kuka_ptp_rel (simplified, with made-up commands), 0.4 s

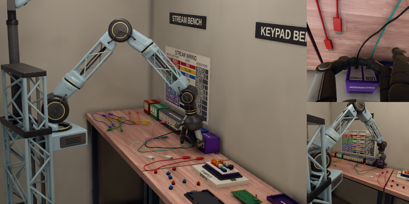R joints 24 36 -13 103 23 34 -129, 659 -379 43, 18 -2 -98, 23 97 2, 0, tips 0 -12 157, 30 104 172, 0 7 160, -30 99 174. Torso joints 469. Base. Camera -898 -2158 818, 57 79 -23, 81 -58 1

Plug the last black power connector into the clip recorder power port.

PTP_REL {A1 -0.37, A2 -0.50, A3 -0.80, A4 0.96, A5 0.94, A6 -0.23, A7 -1.15}
GRIP(2.2)
SET_thumb({thumb_x 0.0, thumb_y -7.9, thumb_z 2.7})
SET_index({index_x 0.0, index_y 15.1, index_z -9.4})
SET_middle({middle_x 0.0, middle_y 13.3, middle_z 4.3})
SET_ring({ring_x 0.0, ring_y 19.1, ring_z -11.6})
SET_base({forward 0.3, left 0.0, turn_left 0.05})
